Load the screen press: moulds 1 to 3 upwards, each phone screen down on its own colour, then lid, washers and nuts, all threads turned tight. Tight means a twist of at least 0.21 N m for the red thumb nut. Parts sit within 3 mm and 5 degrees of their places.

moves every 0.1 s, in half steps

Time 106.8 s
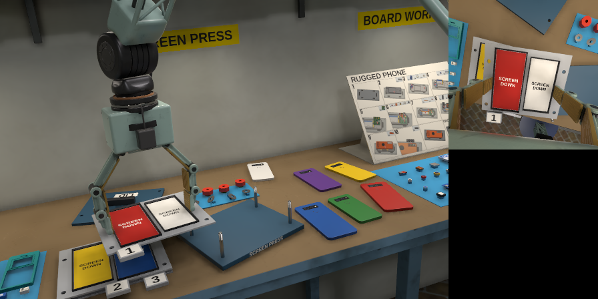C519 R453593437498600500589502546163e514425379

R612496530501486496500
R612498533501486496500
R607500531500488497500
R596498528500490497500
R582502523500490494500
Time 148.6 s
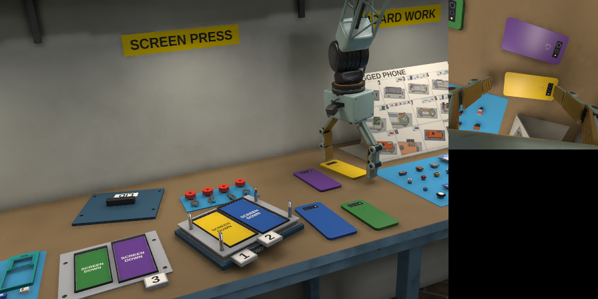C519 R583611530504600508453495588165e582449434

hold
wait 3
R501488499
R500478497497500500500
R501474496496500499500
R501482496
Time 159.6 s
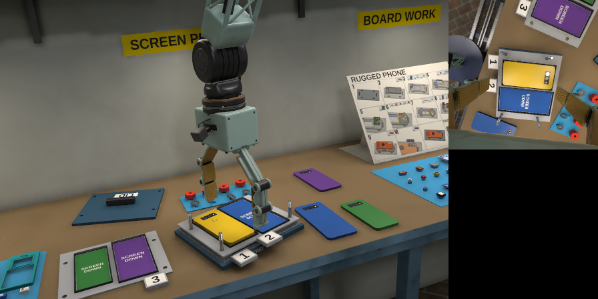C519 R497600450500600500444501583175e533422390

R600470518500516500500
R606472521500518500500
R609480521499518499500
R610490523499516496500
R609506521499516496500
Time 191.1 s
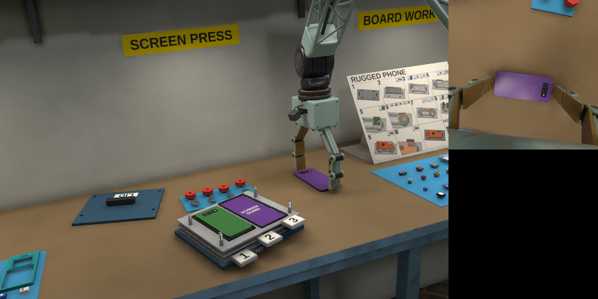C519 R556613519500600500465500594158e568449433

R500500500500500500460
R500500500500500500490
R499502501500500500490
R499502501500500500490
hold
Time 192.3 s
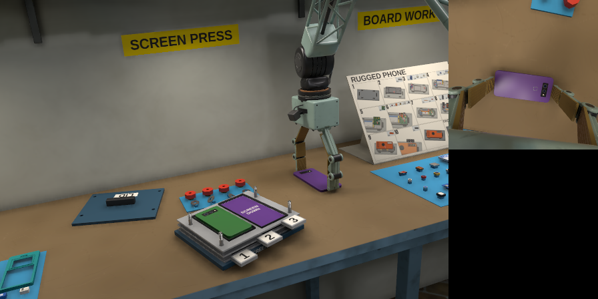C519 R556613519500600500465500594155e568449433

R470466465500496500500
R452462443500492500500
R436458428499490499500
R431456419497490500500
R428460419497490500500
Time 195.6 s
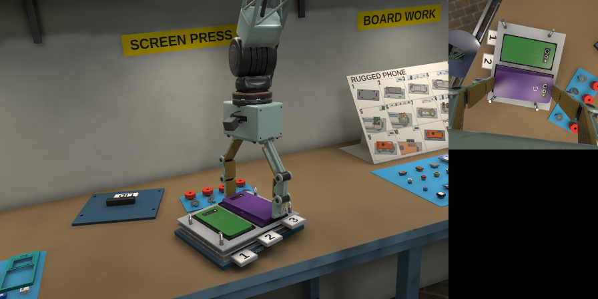C519 R505602462493600493437501578155e542426401

hold
R501504499
R503492497
R501484499497502494500
R500482500507500493500
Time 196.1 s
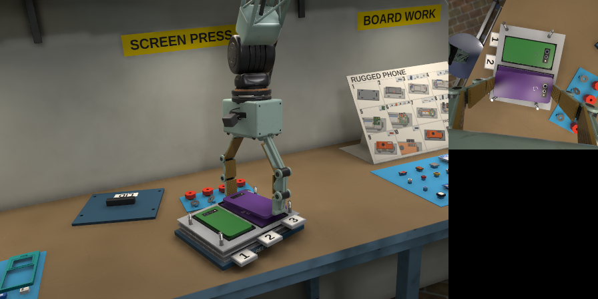C519 R506600462495599490438505578155e543426402

R501488499514500492500
R501498499517500492500
R499500499511500494500
R499500499507500496500
hold
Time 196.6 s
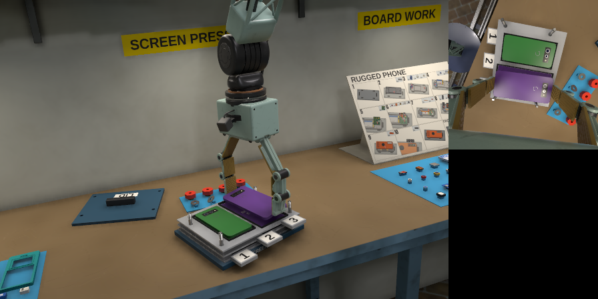C519 R506599462500600500438500578155e540423396

hold
hold
hold
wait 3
R503502500496502507500
R504504501492502514500
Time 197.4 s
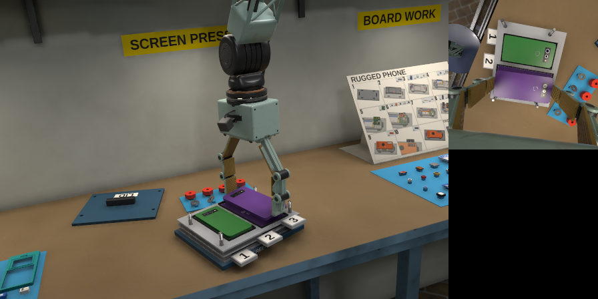C519 R506600462498600499439500579155e541423396

R508506503487502521500
R508506503486504525500
R508510503487504524500
R507512504490502518500
R503516503497500511500
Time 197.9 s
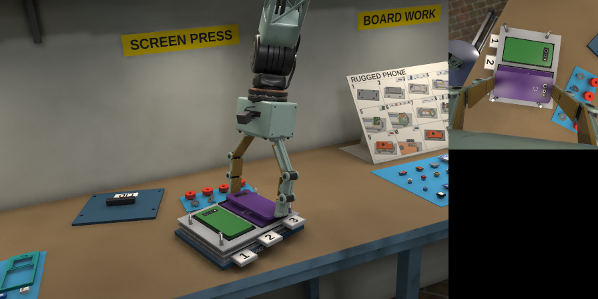C519 R508601462482597487440500580155e549426404

R500520503
R500518503
R500516503
hold
hold
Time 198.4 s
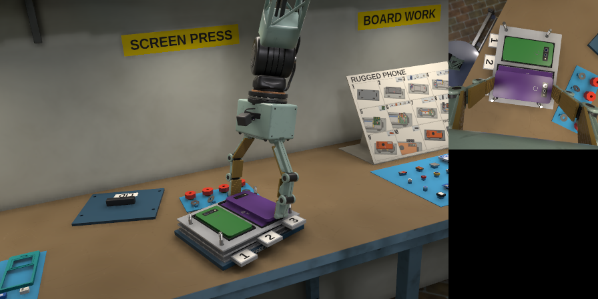C519 R508602462482598487441500580155e549427405

R501502501
R501490501
R501480501507500501500
R503474500507500490500
R500482500510500479500
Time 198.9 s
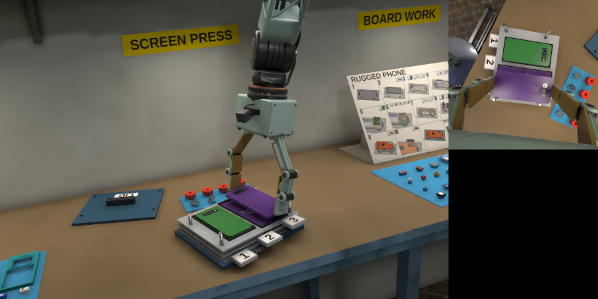C519 R508598462485599492441497581155e549424401

R500494500510500476500
R497502500510498479500
R499502501508498483500
hold
R501500501501500496500
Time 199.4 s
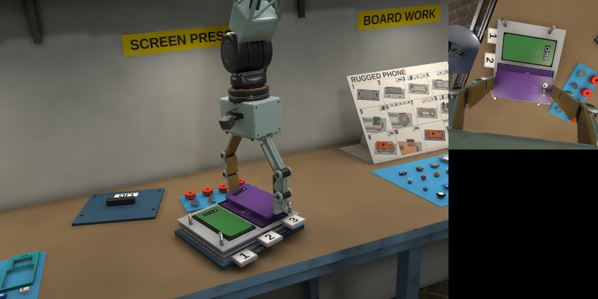C519 R507599462499600499440500580155e542423396

hold
hold
hold
hold
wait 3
R499502499496500507500
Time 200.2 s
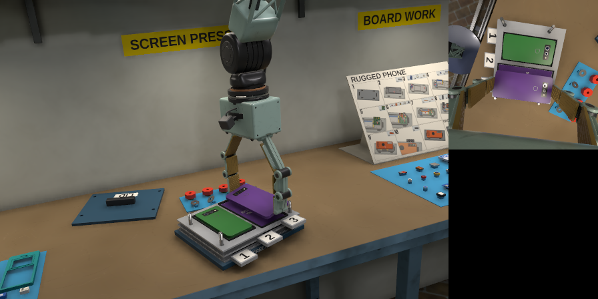C519 R507599462500600499441500580155e541423396

R499506496492500517500
R499510496486502525500
R497510497484504530500
R496512499484504527500
R497512500489504523500
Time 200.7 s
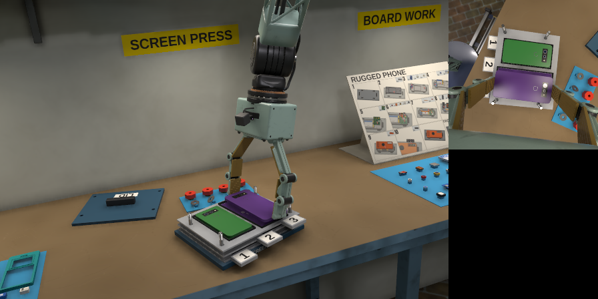C519 R507601461480597488443498582155e548425403

R497514500493502513500
R499518499
hold
R497514497
hold
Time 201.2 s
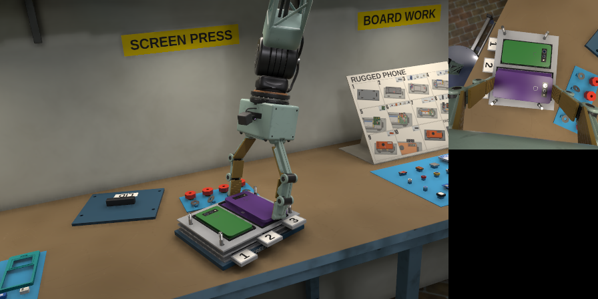C519 R507602462479597486443500582155e550427406

hold
R499506499
R499498499
R497492497507500499500
R494490497513498490500
R493488496514496477500
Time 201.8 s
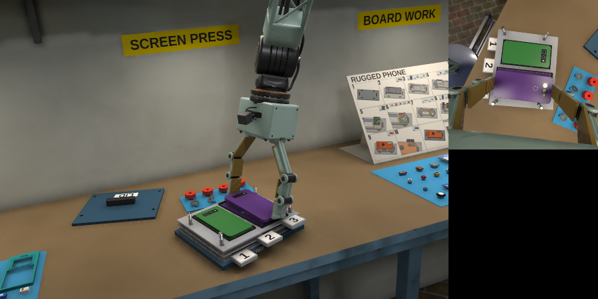C519 R506601461480597489443497582155e549425403

R492490497514496472500
R492492497513496473500
R493494499511498480500
R494496500507498487500
R497498500504500493500
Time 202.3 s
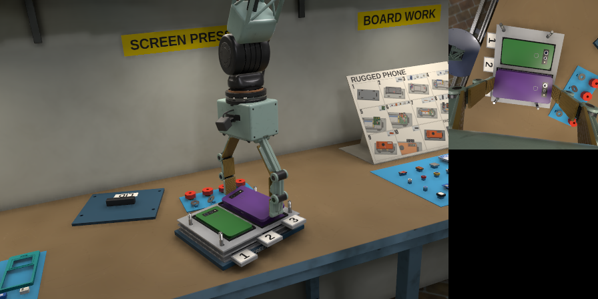C519 R505599461499600499441500580155e540423396

hold
hold
hold
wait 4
R499502499
R500508497
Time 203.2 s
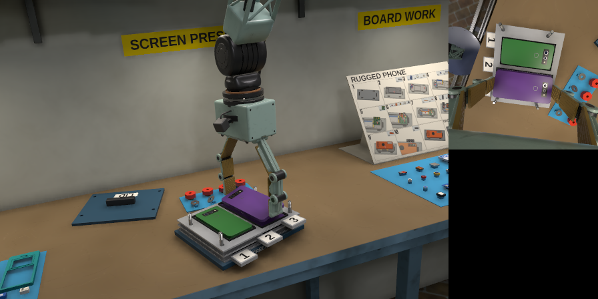C519 R504600461500600499441501581155e539423396

hold
R500506500500500500508
hold
hold
R501500499
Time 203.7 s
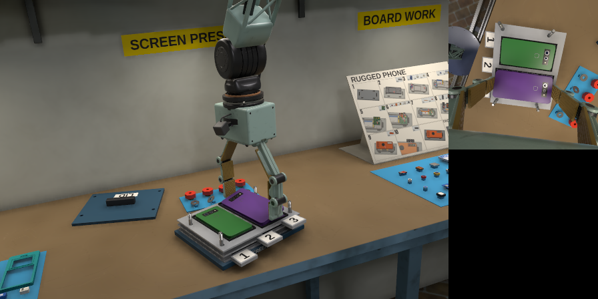C519 R504601460500600499441501581155e539424396

R500504500
R500508500
R500508500
R500510500
R500508500
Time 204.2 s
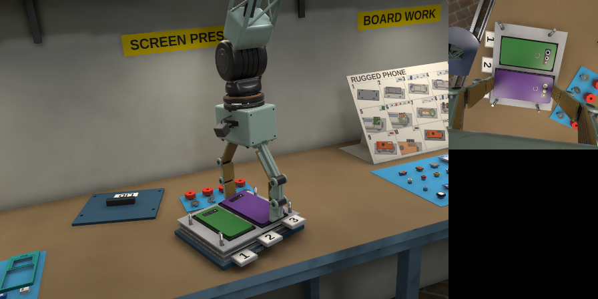C519 R505602460500600498441501580156e538425397

R500506500503500500500
hold
hold
R500504500501500501510
R500504500500500500509
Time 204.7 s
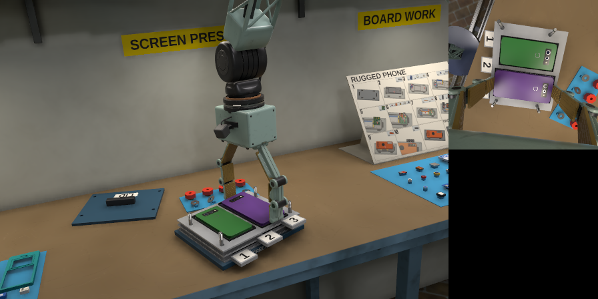C519 R505603460500600499441501580155e539425397

hold
R500502500501500499500
R500498500
hold
R500496500
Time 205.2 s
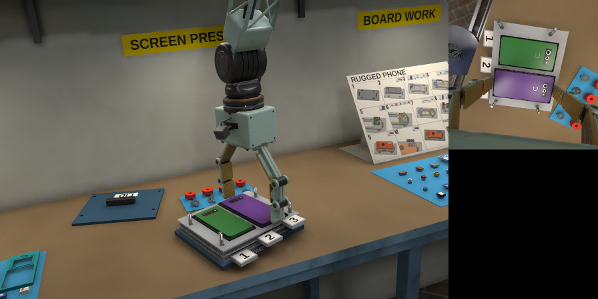C519 R504603460500600500441500580165e538425397

hold
hold
R500500500
hold
hold
R500486500
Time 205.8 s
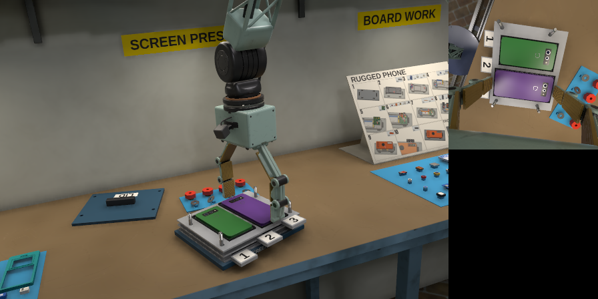C519 R505603460500600500441500580165e538425397

R499472501500500500460
R494454503500502500460
R483450508500504500460
R459460518500508500460
R434480530500512500460
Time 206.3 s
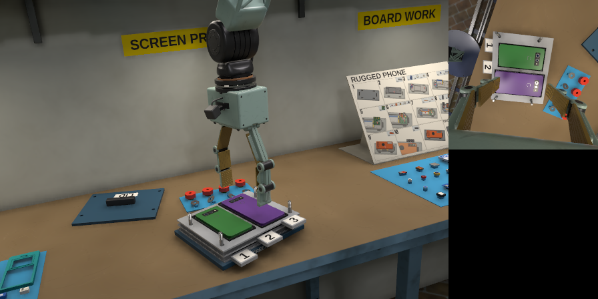C519 R499592463500600500444500583125e539421392

R412498540499516499460
R402500544500518500460
R397502547501520501460
R398502545500520503460
R397502547500520503460
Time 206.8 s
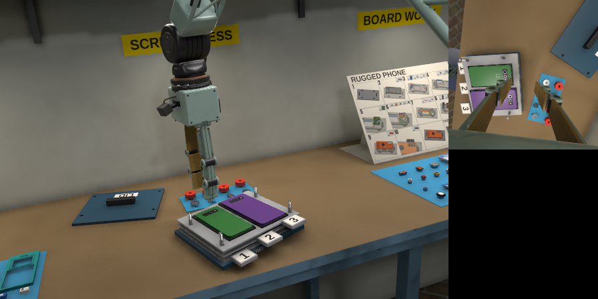C519 R474592474502600498459502591061e526431399

R398504548503520503467
R397506547503520503500
R398506545503518503500
R398508548504518504500
R397510547504520504500
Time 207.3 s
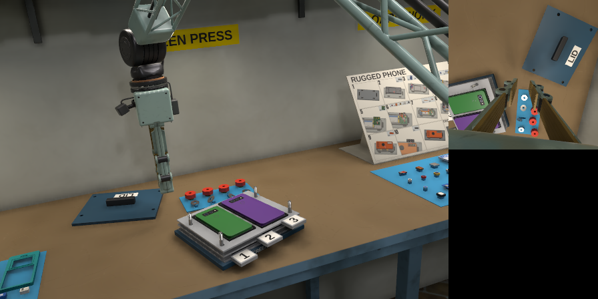C519 R448592486502600499475502597035e511446406

R400516547501520504500
R400520547501520504500
R401518545504518504500
R404516542504518504500
R417516538504516504500
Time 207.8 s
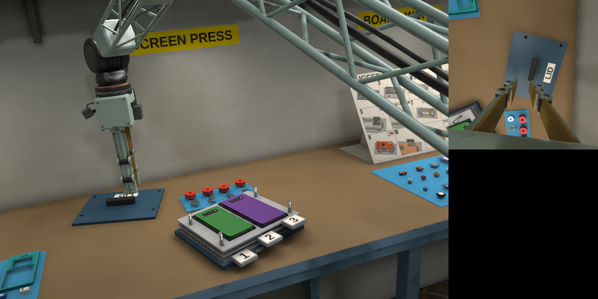C519 R423596497502600499492502600035e496467414

R434516533503514503500
R455510523503508503500
R472506514501506504500
R486504508
R493502504
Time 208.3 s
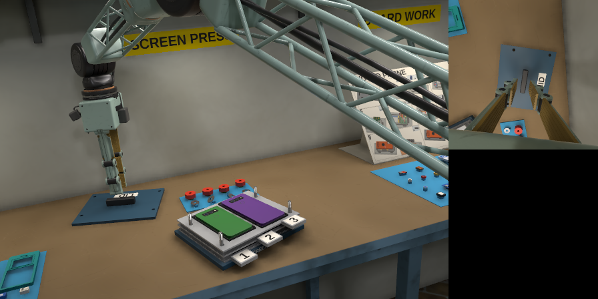C519 R415598501501600499499501600035e489480418

R497502503503500503500
hold
R500500500
hold
hold
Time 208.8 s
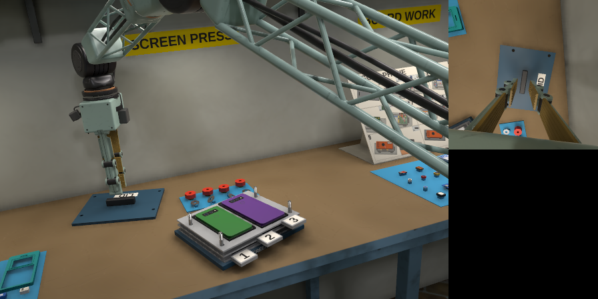C519 R414598501500600500499500600035e489479417

hold
hold
R500512500
R500526500
R500540500
R500544500
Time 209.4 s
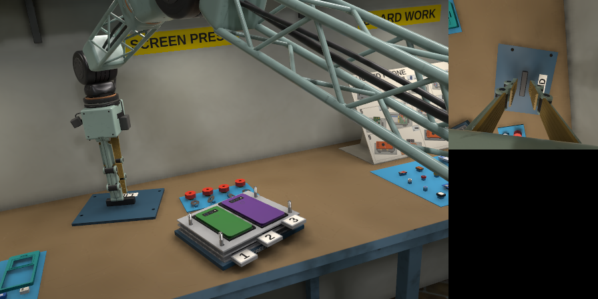C519 R414603501500600500499500600035e489481418

R501536501
R501526501
hold
hold
hold
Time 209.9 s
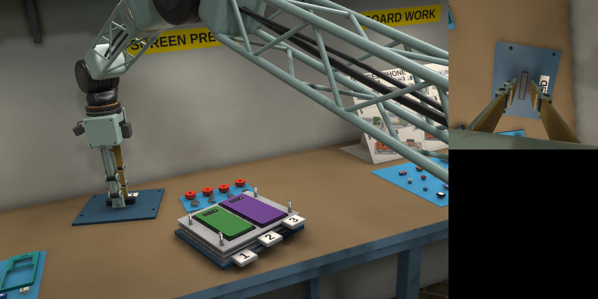C519 R415608502500600500499500600035e488483419

R500500500500500500464
hold
hold
hold
hold
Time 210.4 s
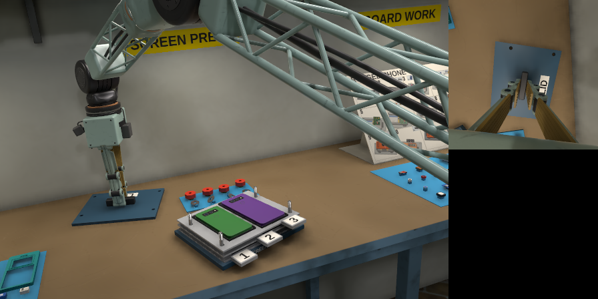C519 R414608502500600500499500600017e488483419

hold
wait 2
R504490496500504500500
R511480492500512500500
R533466482500528500500
R551454472500544500500
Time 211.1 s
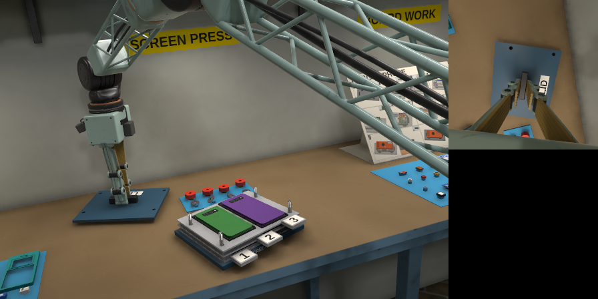C519 R419605499500600500513500599017e490478417

R571440460500560500500
R582438452499570499500
R591444446497576497500
R592454445494580497500
R593456446494580497500
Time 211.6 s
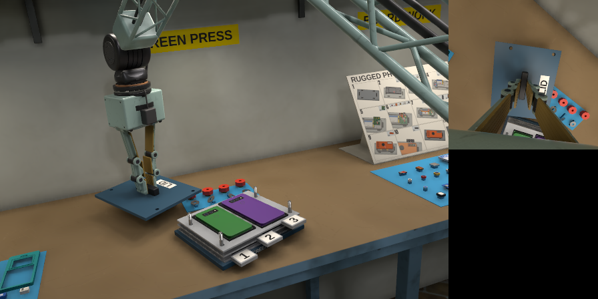C519 R440593486498600502572500569017e505451407

R595456445494580497500
R595460445496580496500
R596468443496582496500
R596480443496584496500
R598488445494584497500
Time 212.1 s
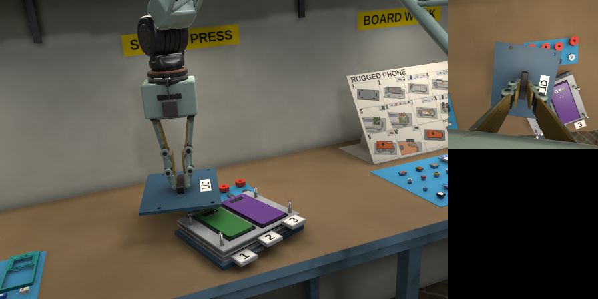C519 R465587472499600502600501501017e521432396

R596492443494584497500
R598494445494582497500
R592494448496578496500
R582494452496572496500
R569494459496560496500
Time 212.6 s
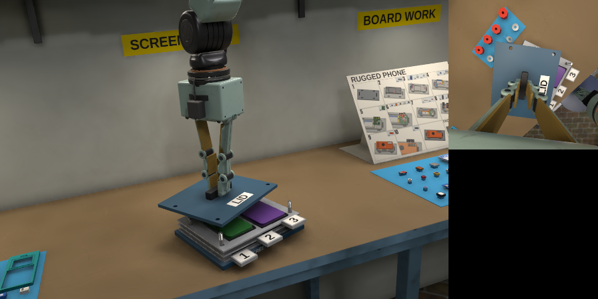C519 R488586458499600501576501435017e534420388

R557496469497546497500
R537500480497532497500
R523504489497520497500
R510504493
R506502497500504497500
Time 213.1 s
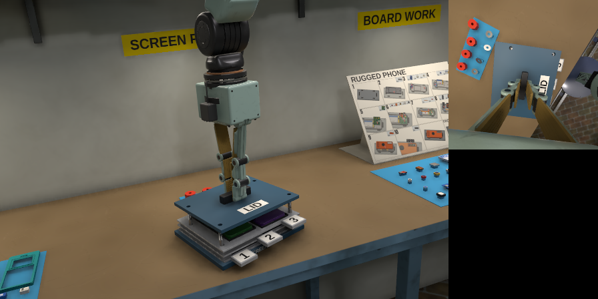C519 R496588454500600499560499420017e538417386

hold
R499496501500500500500
hold
R500494500
hold
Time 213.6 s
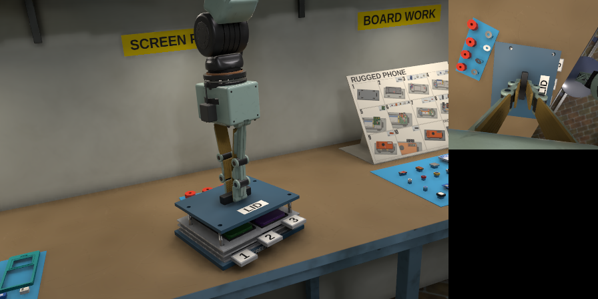C519 R496588454500600499560499420017e538418386

hold
hold
R500498500
R500502500
R500506500
R500508500
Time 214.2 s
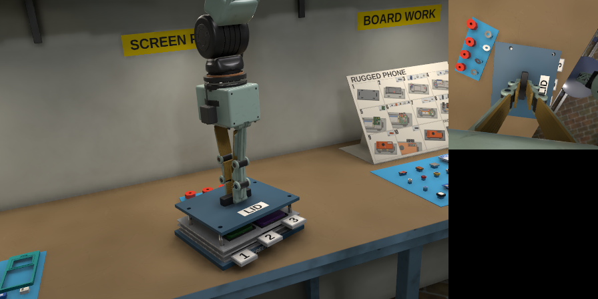C519 R496590454500600500560499420017e538418386

R500512500
R501518499
R500518500
R500514500
R500506497
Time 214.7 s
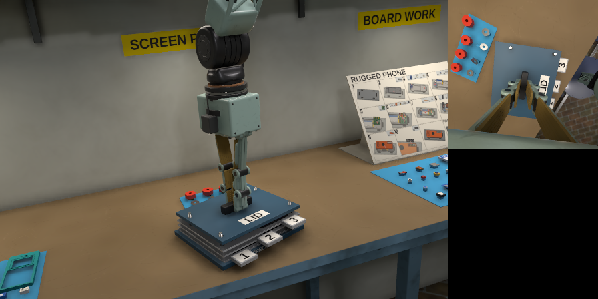C519 R496594454501600499560499420017e536420389

hold
R501500499
hold
hold
hold
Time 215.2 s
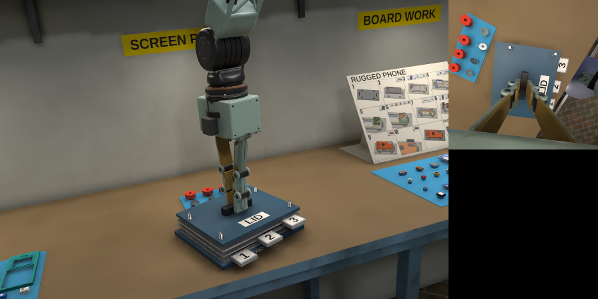C519 R496595454500600500559500420017e536420389

hold
hold
R500502500500500500510
hold
hold
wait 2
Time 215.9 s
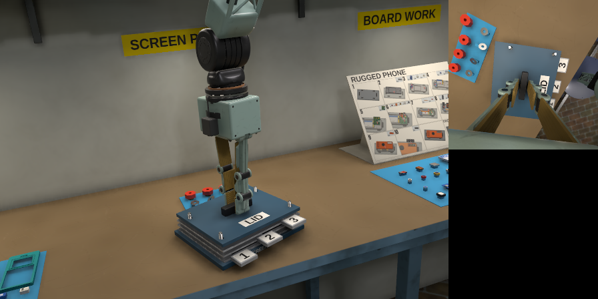C519 R496595454500600500560500420027e536421390

hold
R500486500
R499470501500502500504
R500450506500504500500
R500444517500508500500
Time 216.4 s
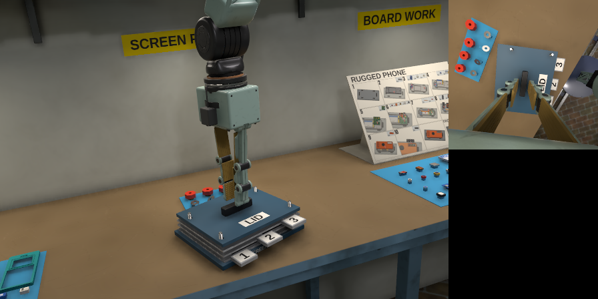C519 R496589455500600500558500418031e537418387

R501456541500518500500
R501480566500530500500
R501504595499542499500
R503512607500550500500
R503518616500552500500
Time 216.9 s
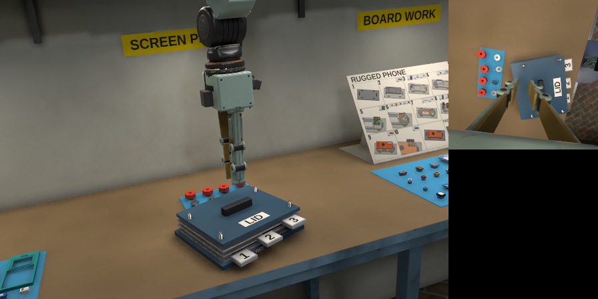C519 R496585475500600499528499404031e539423395

R503520610503552500500
R503520602503546500500
R503520585506540500500
R503524562506528500500
R500534537506518500500
